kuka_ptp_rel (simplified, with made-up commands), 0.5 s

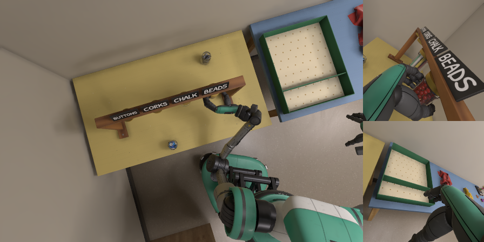R joints 86 63 -42 126 -106 103 -128, 446 -220 352, 0 0 -100, 100 0 0, 96, tips 15 -12 123, 21 106 124, 4 106 125, -13 107 122, -28 104 102. L joints 33 10 -17 109 -70 -103 136, 541 358 286, 78 60 -17, 61 -79 -1, 50, tips 16 -15 125, 22 -80 126, 4 -80 126, -12 -80 122, -27 -75 109. Torso joints 218. Base. Camera 327 463 1247, 7 2 -100, 14 -99 -1

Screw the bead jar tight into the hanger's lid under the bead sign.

R: PTP_REL {A1 0.07, A2 -0.11, A3 -0.04, A4 0.04, A5 -0.03, A6 0.10, A7 0.09}
L: PTP_REL {A1 -3.91, A2 2.04, A3 1.38, A4 5.61, A5 4.71, A6 4.51, A7 -1.60}
L: GRIP(61.7)
L: SET_thumb({thumb_x 1.1, thumb_y 10.1, thumb_z 0.3})
L: SET_index({index_x 0.3, index_y -8.2, index_z 0.5})
L: SET_middle({middle_x 0.0, middle_y -8.0, middle_z 0.3})
L: SET_ring({ring_x 0.1, ring_y -7.9, ring_z 0.8})
L: SET_little({little_x 0.0, little_y -9.0, little_z 0.0})
